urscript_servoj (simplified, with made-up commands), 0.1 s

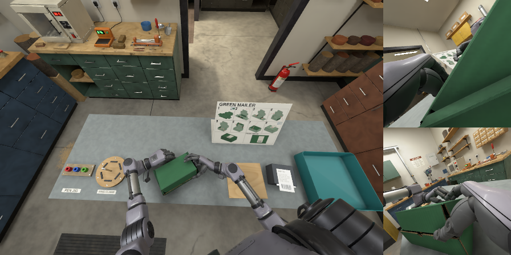R joints -26 7 113 85 -45 -20, 335 -81 94, 9 91 -40, 97 0 23, 89, tips 15 -4 123, 25 93 126, 5 107 125, -11 40 66, -27 38 59. L joints 20 -4 59 82 -88 -96, 447 -20 53, -7 -75 -66, -6 67 -74, 0, tips 15 -42 124, 21 -52 125, 5 -49 125, -12 -41 61, -27 -39 55. Torso joints 604. Base. Camera 217 -29 838, 41 -21 -89, -46 -89 0
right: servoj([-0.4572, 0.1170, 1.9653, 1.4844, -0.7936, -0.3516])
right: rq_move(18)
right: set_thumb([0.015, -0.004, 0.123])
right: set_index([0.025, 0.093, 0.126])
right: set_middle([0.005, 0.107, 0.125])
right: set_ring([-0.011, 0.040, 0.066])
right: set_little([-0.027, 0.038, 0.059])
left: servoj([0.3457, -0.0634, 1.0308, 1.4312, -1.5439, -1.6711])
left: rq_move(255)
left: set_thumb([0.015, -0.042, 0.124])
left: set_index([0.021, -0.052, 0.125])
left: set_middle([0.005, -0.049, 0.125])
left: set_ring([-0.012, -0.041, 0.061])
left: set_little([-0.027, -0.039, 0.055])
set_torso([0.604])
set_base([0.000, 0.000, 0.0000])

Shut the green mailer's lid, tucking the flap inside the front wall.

right: servoj([-0.4638, 0.1090, 1.9772, 1.4469, -0.8018, -0.3095])
right: rq_move(64)
right: set_thumb([0.015, 0.006, 0.125])
right: set_index([0.025, 0.091, 0.126])
right: set_middle([0.005, 0.104, 0.126])
left: servoj([0.3446, -0.0632, 1.0318, 1.4312, -1.5440, -1.6709])
left: set_thumb([0.015, -0.045, 0.123])
left: set_index([0.021, -0.050, 0.125])
left: set_middle([0.005, -0.049, 0.124])
